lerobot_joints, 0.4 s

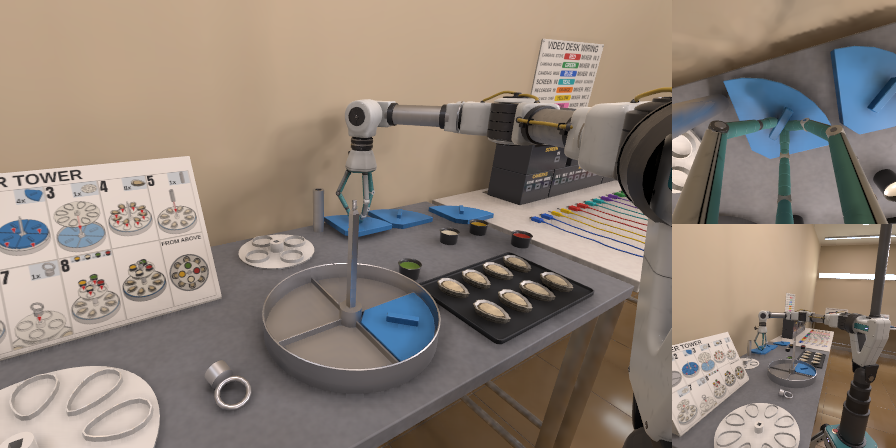R joints 91 64 -87 60 -91 89 -17, 602 -529 858, 0 1 -100, -97 -23 0, 6, tips 0 -17 198, 4 3 199, -4 3 199. Torso joints 287. Base. Camera 215 384 1253, 42 -82 -38, -89 -46 1
{"j1.pos": 90.9, "j2.pos": 64.2, "j3.pos": -86.5, "j4.pos": 60.4, "j5.pos": -91.5, "j6.pos": 88.9, "j7.pos": -17.0, "grip.pos": 3, "thumb_x.pos": 0.0, "thumb_y.pos": -17.4, "thumb_z.pos": 198.4, "index_x.pos": 4.5, "index_y.pos": 3.3, "index_z.pos": 198.6, "middle_x.pos": -3.8, "middle_y.pos": 3.3, "middle_z.pos": 198.8, "t1.pos": 287.1, "forward.pos": 0.0, "left.pos": 0.0, "turn_left.pos": 0.0}

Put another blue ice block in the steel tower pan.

{"j1.pos": 93.6, "j2.pos": 71.6, "j3.pos": -85.0, "j4.pos": 77.2, "j5.pos": -91.3, "j6.pos": 93.5, "j7.pos": -7.8, "grip.pos": 6, "thumb_x.pos": 0.0, "thumb_y.pos": -2.2, "thumb_z.pos": 193.3, "index_x.pos": -14.0, "index_y.pos": -8.3, "index_z.pos": 189.7, "middle_x.pos": 14.9, "middle_y.pos": -8.7, "middle_z.pos": 189.7, "t1.pos": 287.3, "forward.pos": 0.1, "left.pos": 0.0, "turn_left.pos": 0.0}
